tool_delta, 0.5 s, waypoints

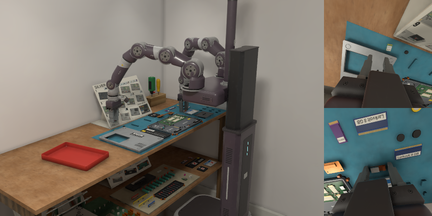R 159 769 2440, 1 100 -1, 62 0 79, 55. L -296 694 2002, -1 100 0, 48 0 88, 34. Base. Camera 785, 0 30 95, 100 0 0

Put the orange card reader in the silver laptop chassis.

R500500500500500501482 L500500500 B500500500
